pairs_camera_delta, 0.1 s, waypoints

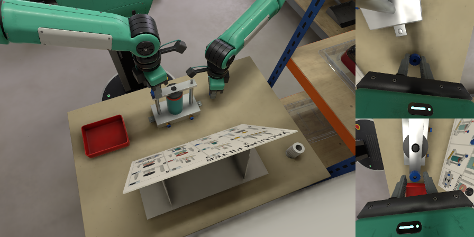R -72 -90 679, 3 46 89, 52 75 -41, 40. L 136 -103 859, 3 46 89, 0 -89 46, 25. Base. Camera 745, -3 -45 -89

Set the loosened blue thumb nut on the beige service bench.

R: position x=+0 y=+1 z=+4 rotation rx=+0.0 ry=+1.1 rz=+1.8 | L: position x=+0 y=+2 z=+5 rotation rx=+0.0 ry=-0.1 rz=-0.1 grip=-25 | base forward=+0 left=+0 turn_left=+0.0
